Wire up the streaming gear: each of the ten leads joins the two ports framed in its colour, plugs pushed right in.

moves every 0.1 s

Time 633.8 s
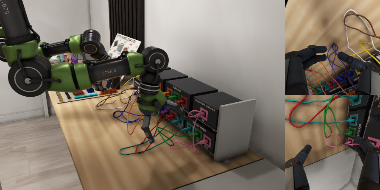C522 R523600437546587519576451543112t500435645i512564646m488565647e427551417 L465599521503600498542501591023t500520628i512479630m488480630e370551515

R488469493490471492500 L555482496498470499500t500502502i500500501m500500501
R490474494486464496500 L554482496498469499500
R492478495483461501500 L554482496498469499500m500499501
R493479496481460504500 L553482496498469499500
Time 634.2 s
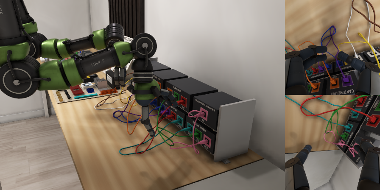C522 R520592435545586524554453570112t500435645i512564646m488565647e422551416 L482593520505600497512502599024t500521629i512480631m488480630e395548512

R494479495481461507500 L554481496499470499500
R494479495481461509500 L554481496499471499500
R494478495483464510500 L551482496499475499500
R494478495486468510500 L546484496499479499500
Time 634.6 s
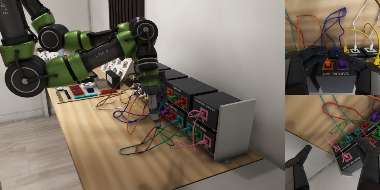C522 R518585434527594521517474595112t500435645i512564646m488565647e426551417 L501588518507600498476504597025t500522630i512480631m488480631e418538510

R494480495490476510500 L537486497499485499500
R494483496494483509500 L529489497500489499500
R496488498497490506500 L517492499500494499500
hold
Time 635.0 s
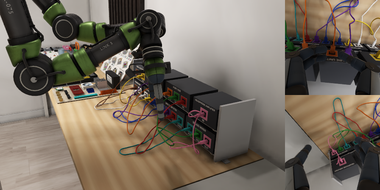C522 R516579432511598515492486599112t500435645i512564646m488565647e430550419 L514583517508600499459505591025t500522630i512480631m488480631e431529509

R498497500
hold
hold
hold
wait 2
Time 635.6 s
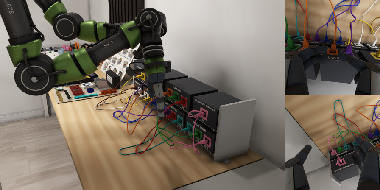C522 R516578432509598515490486598112t500435645i512564646m488565647e431550419 L515583517508600499458505591025t500522630i512480631m488480631e432528509

R499500501
L498499501
R498499501
R498499501
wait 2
L499504501
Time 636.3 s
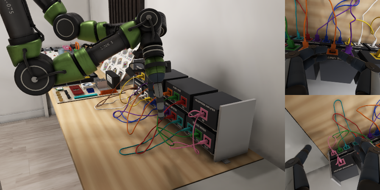C522 R516578432509598515490486598112t500435645i512564646m488565647e431550419 L515583517508600499458505591025t500522630i512480631m488480631e432528510

L500508501
L501514503
L503519503501500500500
L503522503
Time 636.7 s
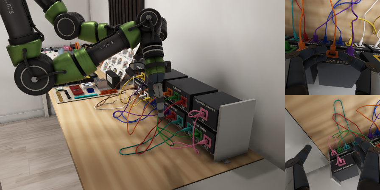C522 R516578432509598515490486598112t500435645i512564646m488565647e431550419 L516588518508600499458504591025t500522630i512480631m488480631e432528510

L503524503502500501500
L502522502
L501518502
L500513501
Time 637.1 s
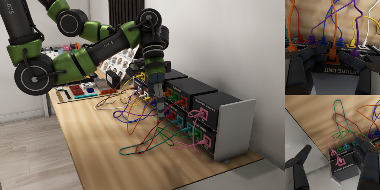C522 R516578432509598515490486598112t500435645i512564646m488565647e431550419 L517596519507600501458502591025t500522630i512480631m488480631e435525509

L499509501
hold
hold
hold
Lt500496500i500504500m500504500
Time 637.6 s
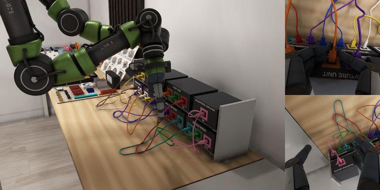C522 R516578432509598515490486598112t500435645i512564646m488565647e431550419 L518597519507600501458502591025t500521630i512480631m488480631e436524509

Lt500495500i500505500m500505500
Lt500495500i500505500m500505500
Lt500495500i500505500m500505500
Lt500495500i500505500m500505500
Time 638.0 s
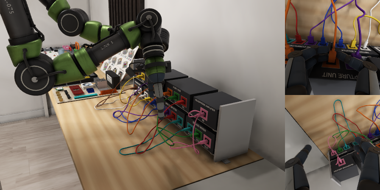C522 R516578432509598515490486598112t500435645i512564646m488565647e431550419 L518598519507600501458502591015t500517630i512484631m488484631e436524509

Lt500500499i500505500m500500499
Lt500499499i500501499m500501499
Lt500490494i500506496m500507496
Lt500482488i500511493m500514493
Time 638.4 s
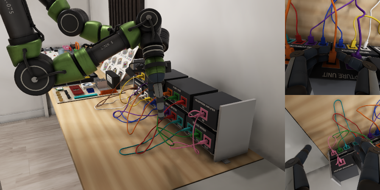C522 R516578432509598515490486598112t500435645i512564646m488565647e431550419 L518598519507600501458502591012t500515629i512487631m488485631e436524509

Lt500478483i500516490m500518490
Lt500481485
Lt500482487m500518490
hold
Lt500482486
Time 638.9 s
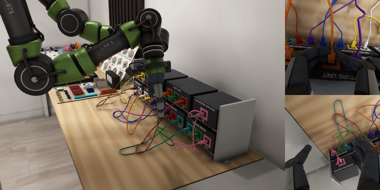C522 R516578432509598515490486598112t500435645i512564646m488565647e431550419 L517598519507600500458503591007t500511627i512489629m488486630e436524509

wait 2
L501498502
L502498503
L504497504
L507497505
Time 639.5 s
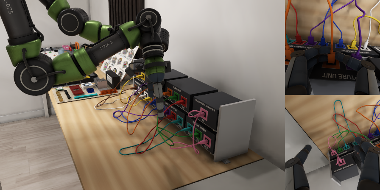C522 R516578432509598515490486598112t500435645i512564646m488565647e431550419 L517598519507600500458502591007t500511627i512489629m488486630e436524509

L509496506
L511495507
L513495508
L515494509
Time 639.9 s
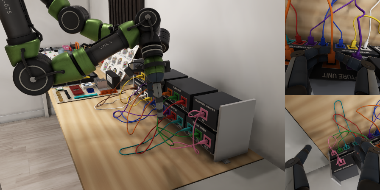C522 R515578432509598515490486598112t500435645i512564646m488565647e431550419 L518598519506600500459502591007t500511627i512488629m488486630e438522509

hold
hold
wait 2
L515494509
L515494510
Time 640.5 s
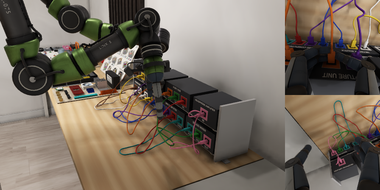C522 R515577431509598515490486598112t500435645i512564646m488565647e431550419 L518598519506600501459502591007t500511627i512488629m488486630e439522510

hold
L516495511
hold
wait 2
R503501503 L507497506
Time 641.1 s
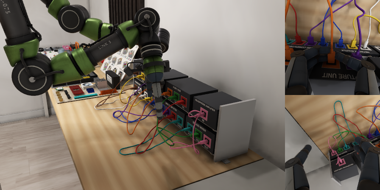C522 R515577431509598515490486598112t500435645i512564646m488565647e431550419 L518598519506600501460502591007t500511627i512488629m488486630e439521510

L499500502t500483487m500517491
L497500501t500488492i500509495m500512494
Lt500500499i500499499m500502498
Lt500510502i500491501m500494500
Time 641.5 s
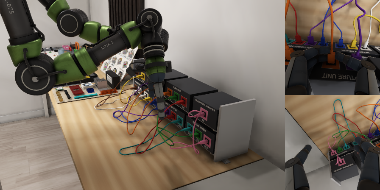C522 R516578432509598515490486598112t500435645i512564646m488565647e431550419 L517598519508600501459502591008t500512627i512488629m488485630e436525510

Lt500511503i500490502m500494501
Lt500511503i500490502m500494501
Lt500508502
Lt500507502i500499500m500499500
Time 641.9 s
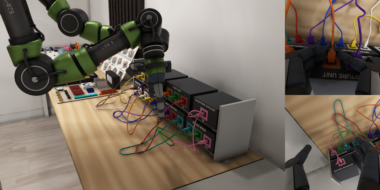C522 R516578432509598515490486598112t500435645i512564646m488565647e431550419 L518598519507600501458502591024t500520628i512478630m488479631e436524509

Li500501500
Lt500505502
L496501502
L495497501
L494491500
